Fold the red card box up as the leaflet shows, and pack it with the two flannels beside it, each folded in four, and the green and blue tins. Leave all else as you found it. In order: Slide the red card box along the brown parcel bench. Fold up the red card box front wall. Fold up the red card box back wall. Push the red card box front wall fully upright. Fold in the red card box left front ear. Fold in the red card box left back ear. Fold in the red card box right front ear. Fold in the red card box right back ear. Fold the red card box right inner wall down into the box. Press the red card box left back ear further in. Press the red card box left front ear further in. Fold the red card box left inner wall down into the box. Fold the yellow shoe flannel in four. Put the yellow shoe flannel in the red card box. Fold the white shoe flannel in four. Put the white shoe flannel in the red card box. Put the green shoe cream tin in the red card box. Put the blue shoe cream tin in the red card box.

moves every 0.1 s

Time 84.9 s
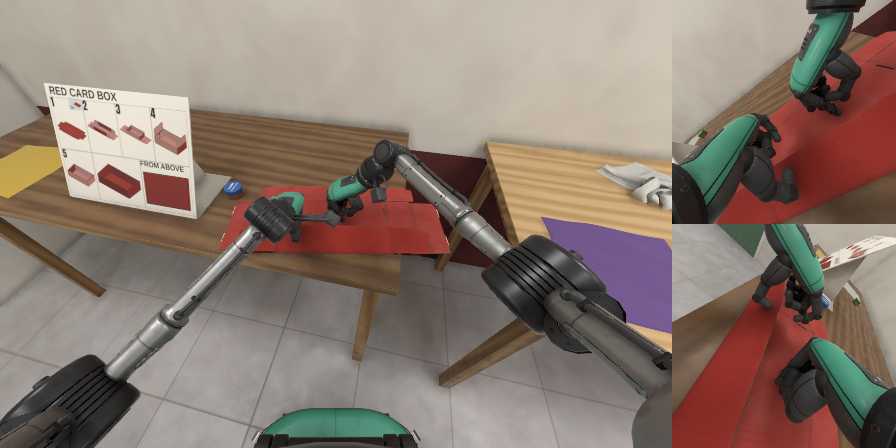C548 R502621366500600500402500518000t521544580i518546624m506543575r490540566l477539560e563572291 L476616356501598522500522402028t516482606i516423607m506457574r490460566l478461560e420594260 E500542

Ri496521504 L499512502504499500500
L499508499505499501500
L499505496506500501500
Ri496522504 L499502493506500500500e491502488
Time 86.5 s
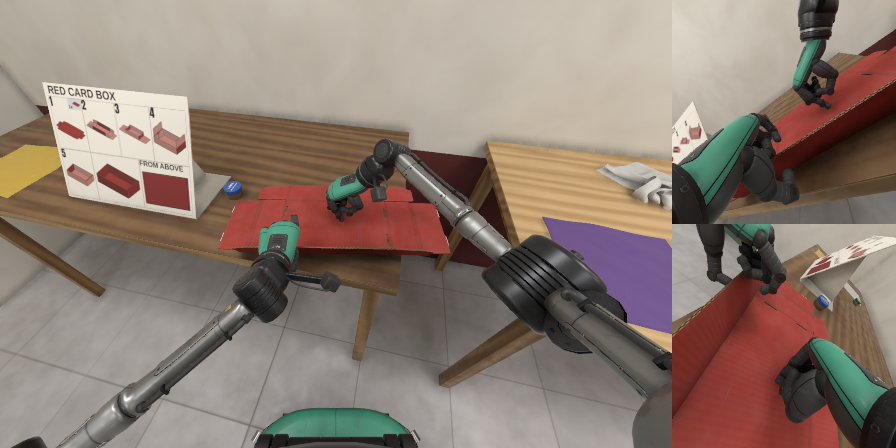C548 R502620365500600500402500518000t521544580i517547624m506543575r490540566l477539560e563571290 L475615338500589546500546411028t516483607i516423607m506457574r490460566l478461560e411597238 E500542

Ri496526504
R501516500i496525504
Ri496524504
Ri496521504
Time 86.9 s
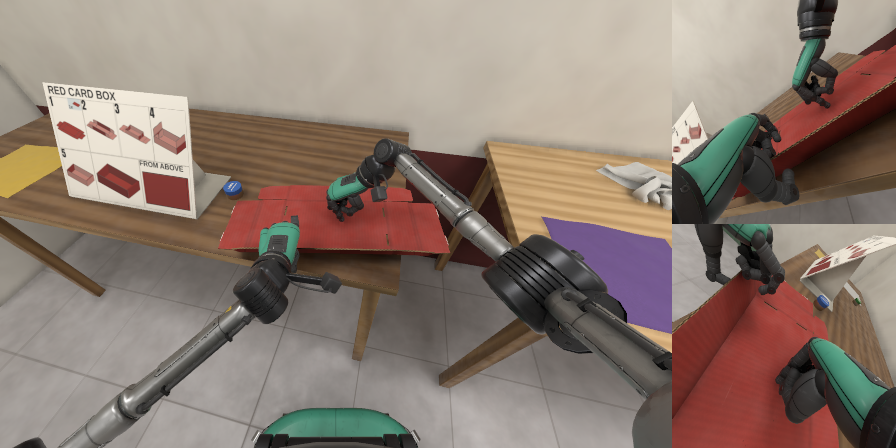C548 R502620365500600499402500518000t521544580i517548624m506543575r490540566l477539560e563571290 L475615337500589546500546411028t516483607i516423607m506457574r490460566l478461560e411597238 E500542

Ri496522503 L499503503
L499498503
L499487501e497497506
L500478501
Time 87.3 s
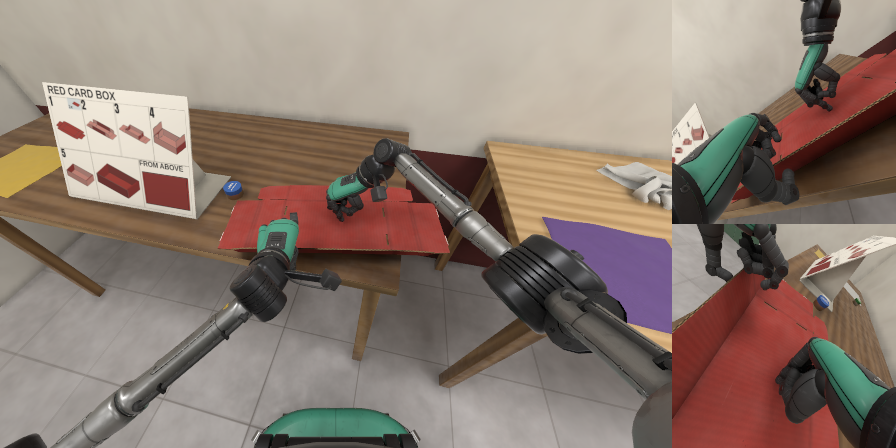C548 R502620365500600499402500518000t521544580i517547624m506543575r490540566l477539560e563571290 L475611337500589546500546411028t516483607i516423607m506457574r490460566l478461560e411597239 E500542

L500476501
L499478505497500500500
R501516499 L497481512493500500500
L495484521490500500500
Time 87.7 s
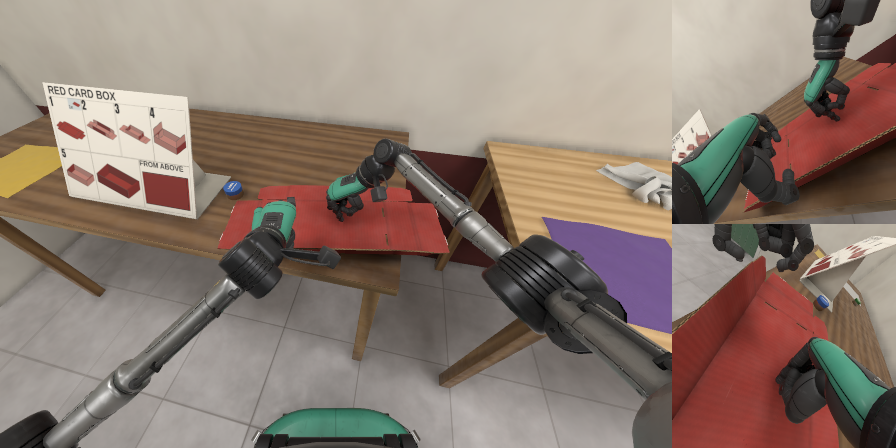C548 R502620365500600500402500518000t521544580i517548625m506543575r490540566l477539560e563571290 L474602339500592540500540408028t516483607i516423607m506457574r490460566l478461560e412596245 E500542

L493486531488500500500
L492488539487500500500
L493491544486501500500e514486544
L494496545487501499500e515483543
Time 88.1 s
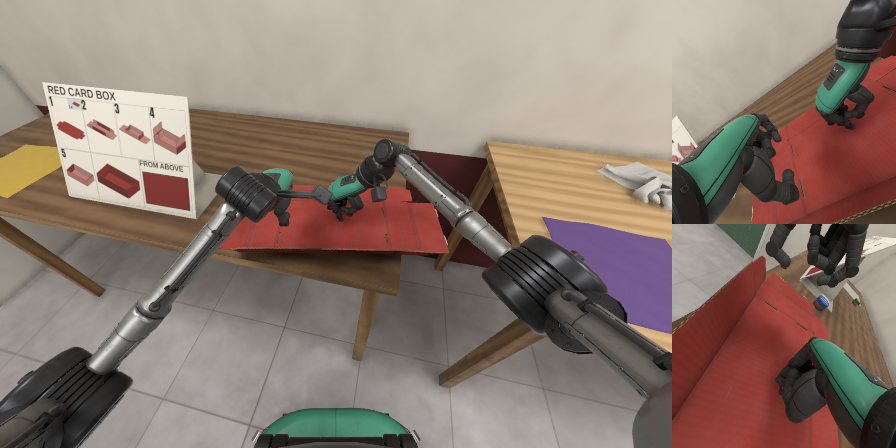C548 R502620365500600500402500518000t521544580i517548625m506543575r490540566l477539560e563571290 L472597355500598522499522402028t516483607i516423607m506457574r490460566l478461560e418592262 E500542

Ri496520503 L496500545488500500500
L498505545489500500500
L500507546489500500500
L500510546489500500500
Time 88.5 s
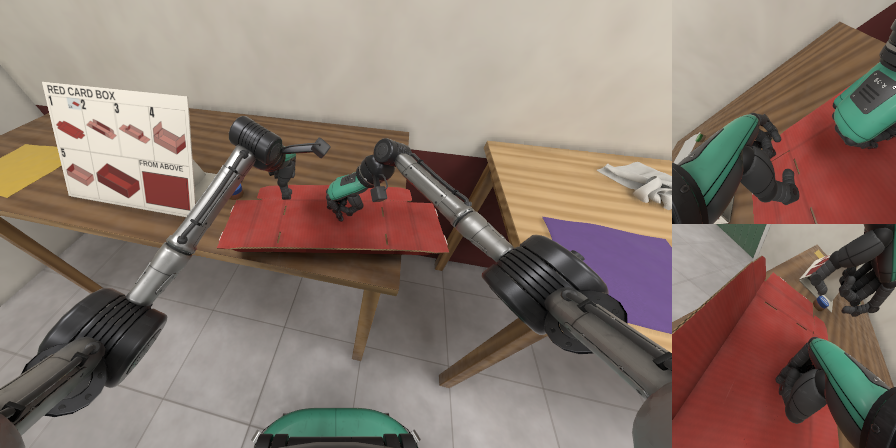C548 R502620365500600500402500518000t521544580i517549625m506543575r490540566l477539560e563571290 L471599373500600504499504400028t516483607i516423607m506457574r490460566l478461560e426584278 E500542

Ri497520503 L500513545490500500500
L500515542490499500500
Ri497519503 L500515538491499500500
L500516533492500501500
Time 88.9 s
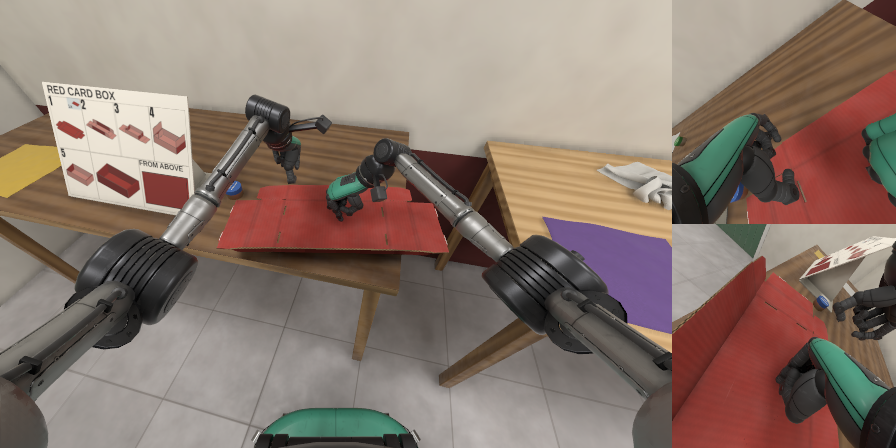C548 R502620365500600500402500518000t521544580i517549625m506543575r490540566l477539560e563571290 L471604389501599488499488401028t516483607i516423607m506457574r490460566l478461560e438570292 E500542

L500517527493500501500
L500518521495499500500
L499518515497499500500
L498513508498500501500e524461508
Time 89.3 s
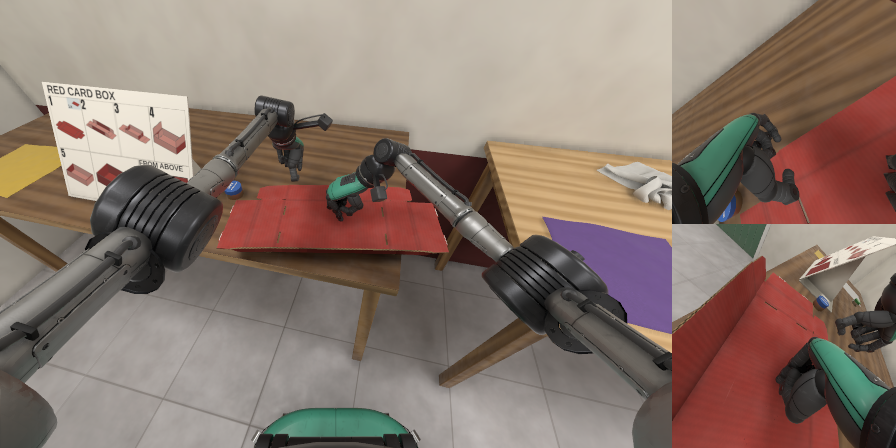C548 R502620365500600500402500518000t521544580i517549625m506543575r490540566l477539560e563572290 L472610395501598480499480402028t516483607i516423607m506457574r490460566l478461560e451551299 E500542

Ri497518503 L498507504e514478503
Le504495500
hold
hold
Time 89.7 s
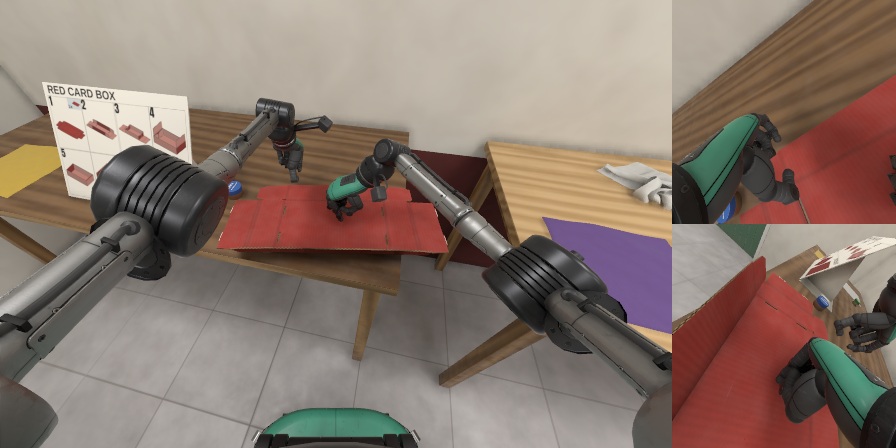C548 R502620365500600500402500518000t521544580i517549625m506543575r490540566l477539560e563571290 L472611396500598480499480402028t516483607i516423607m506457574r490460566l478461560e455546300 E500542

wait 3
Ri497517503 L499502502
L498503502
hold
hold
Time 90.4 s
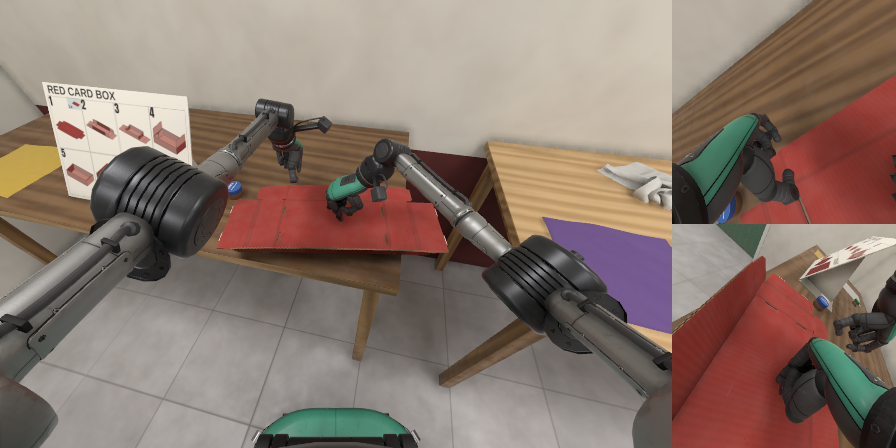C548 R502620365500600500402500518000t521544580i517549625m506543575r490540566l477539560e563572290 L471611396500598480500480402028t516483607i516423607m506457574r490460566l478461560e454546300 E500542

R502515499 L500502502
Ri497516503
R501514498
R500510496
R498507492499501499500
R492506483499502499500
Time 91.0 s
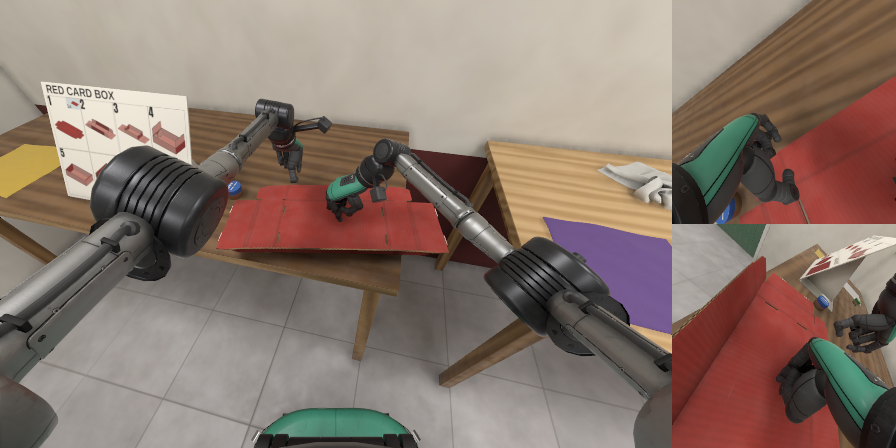C548 R502620364500600499402500518000t521544580i517551625m506543575r490540566l477539560e564572289 L471611395500598480499480402028t516483607i516423607m506457574r490460566l478461560e454546299 E500542

R490506479i498513503
R493506485i498511502
Ri499507501
Ri499503501
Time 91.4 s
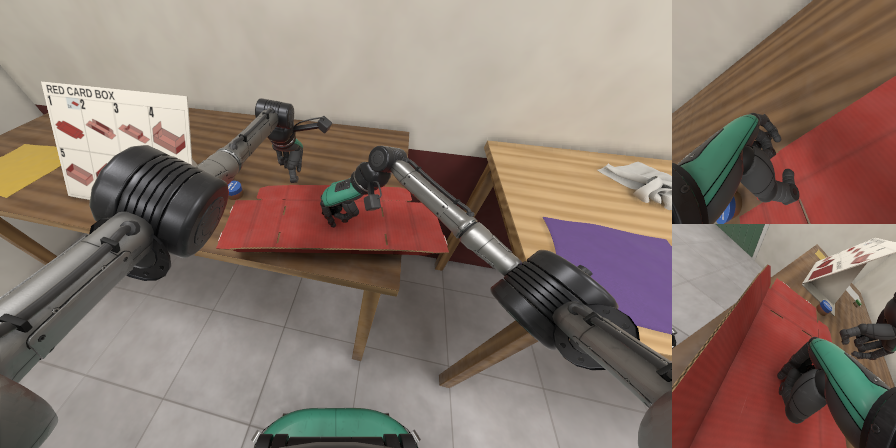C548 R499619359501600500402501520000t521544580i516557627m506543575r490540566l477539560e566575286 L471611395500598480499480402028t516483607i516423607m506457574r490460566l478461560e454546300 E500542

hold
R501507498i499502501
R501507496i500502500 Le495508498 B501500500
R501507495i499500500 L500501498 B503500500
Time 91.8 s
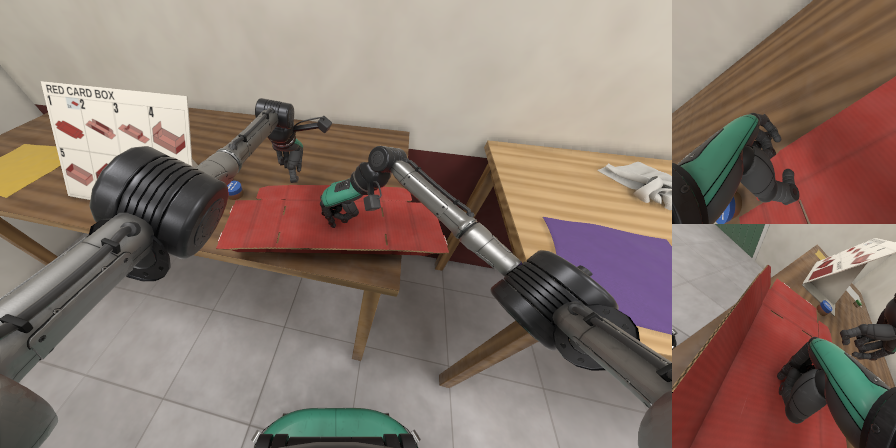C548 R499620358500600500402501520000t521544580i516556627m506543575r490540566l477539560e567575286 L471611396500598480500480402028t516483607i516423607m506457574r490460566l478461560e454547299 E500542

R501507494i499500500 L500502496 B505500500
R501507493i500499500 L500501495 B506500500
R502507491i500498499 L500501493 B507500500
R502507490i500497499 L500501491 B508500500
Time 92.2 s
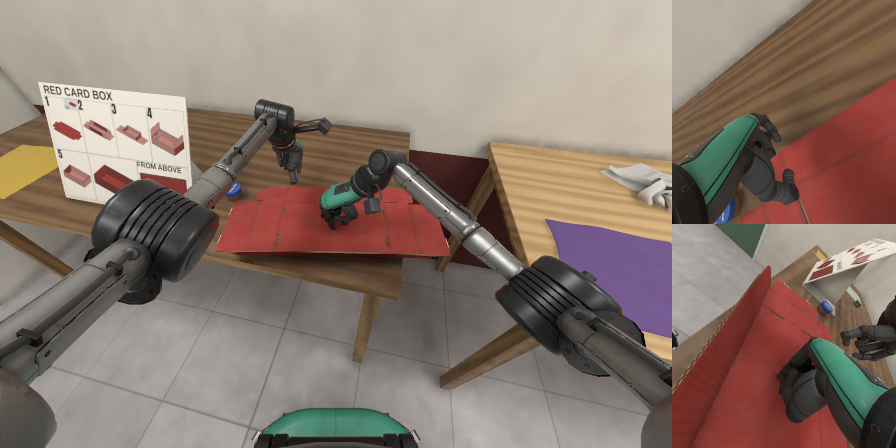C548 R499619356500600500402500520000t521544580i516555626m506543575r490540566l477539560e568577285 L471611393500598480500480402028t516483607i516423607m506457574r490460566l478461560e448557298 E500542

R502507488 L500501490e486516494 B510500500
R502507487i501495499 L501501490 B511500500
R502507487i501495499 L500501490 B512500500
R503507487i501494498 L500501489 B512500500
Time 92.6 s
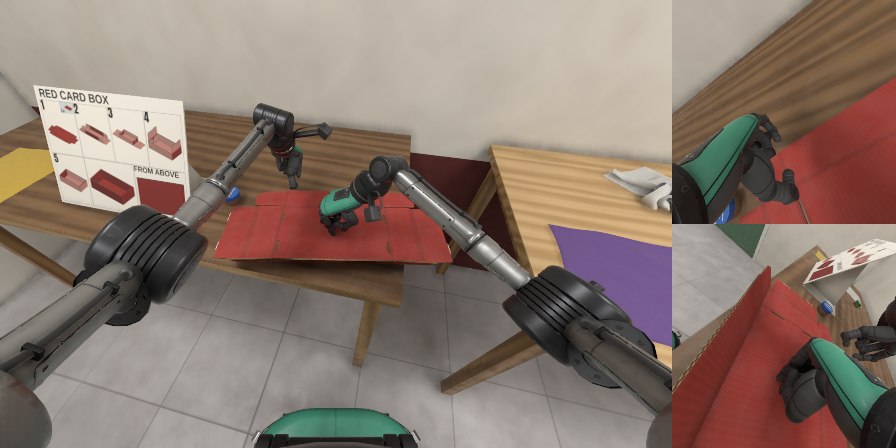C548 R499620351500600500402500520000t521544580i516553626m506543575r490540566l477539560e571579282 L471612388500598480500480402028t516483607i516423607m506457574r490460566l478461560e443564294 E500542

R503506486i500497499 L500500488 B512500500
R503506486 L500500487 B512500500
R503506486i501494498 L501500488 B512500500
R503506487 L500500489 B512500500
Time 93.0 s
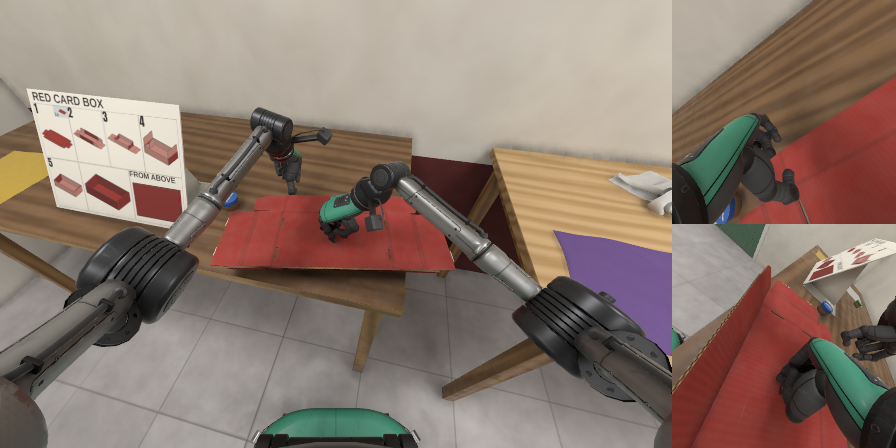C548 R499620347501600500402501520000t521544580i517551626m506543575r490540566l477539560e574581280 L471611384500598480500480402028t516483607i516423607m506457574r490460566l478461560e439570292 E500542

R502506487i501494498 L500500489 B511500500
R503505488 L500501490 B511500500
R503505489i501496499 L500500491 B510500500
R502505491 L501500492 B509500500
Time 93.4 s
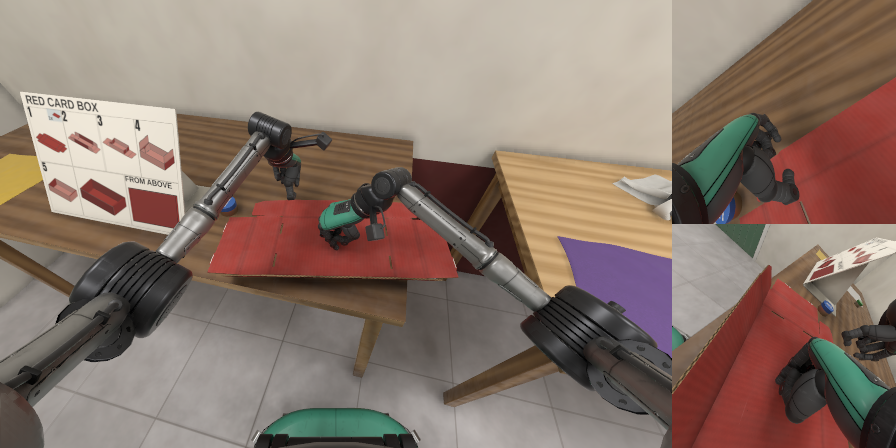C548 R499620342501600499402501520000t521544580i517547624m506543575r490540566l477539560e577582277 L471612379500598480500480402028t516483607i516423607m506457574r490460566l478461560e436573289 E500542

R502505492i500499499 L501500493 B507500500
R503504493 L500500494 B506500500
R503504494 L500500495 B504500500
B503500500
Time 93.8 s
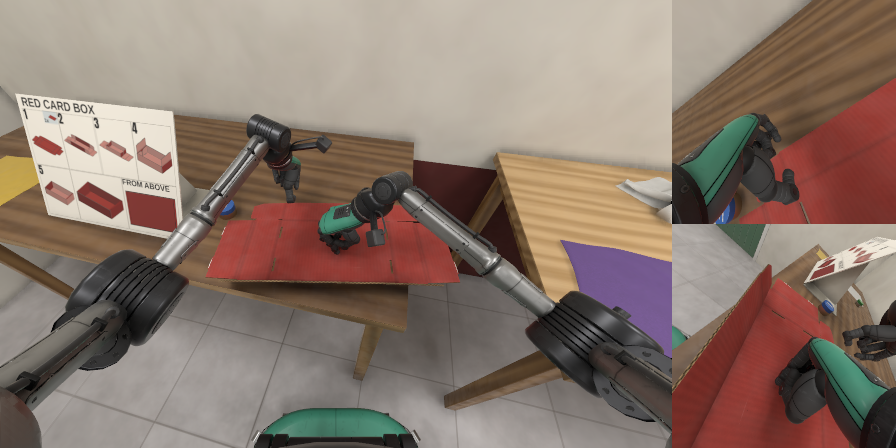C548 R499621338501600499402501520000t521543580i518545623m506543575r490540566l477539560e578583275 L471612376500598480500480402028t516483607i516423607m506457574r490460566l478461560e435575287 E500542

L500500499
Ri500501500
Ri500502501
Ri499502501
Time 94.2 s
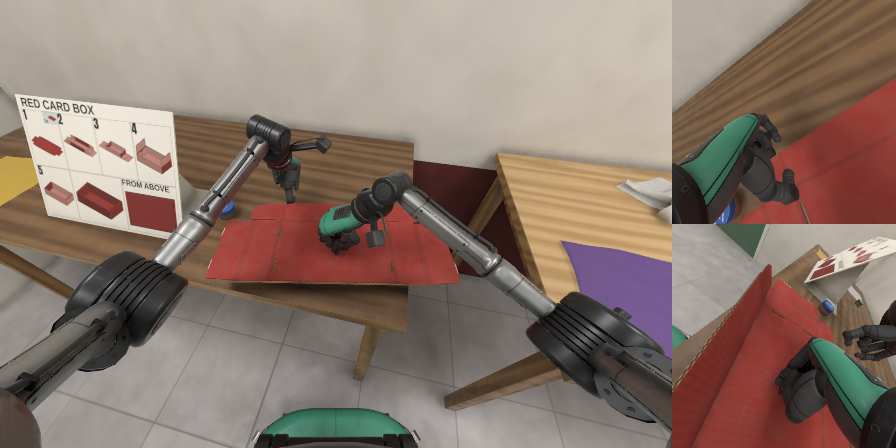C548 R499621338501600499402501520000t521543580i518545623m506543575r490540566l477539560e578583275 L471612376500598480500480402028t516483607i516423607m506457574r490460566l478461560e434575287 E500542

Ri499503501
R502504499i499503501
Ri499504501
hold
Ri499504501
hold
R500500500500500500500
R501504500i499505502
